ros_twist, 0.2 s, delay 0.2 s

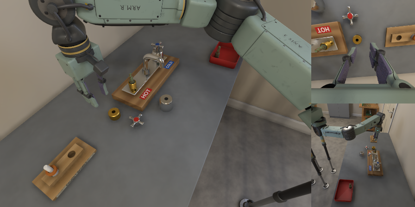R 787 133 898, 0 0 -100, 0 100 0, 36. Base. Camera 445 286 1243, 40 -50 -77, -80 -60 -3

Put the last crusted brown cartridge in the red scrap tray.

twist: {linear: {x: 0.022, y: -0.225, z: 0.002}, angular: {x: 0.02, y: -0.01, z: -0.11}}
gripper: {position: 0.036}
cmd_vel: {linear: {x: 0.000, y: 0.000}, angular: {z: 0.00}}
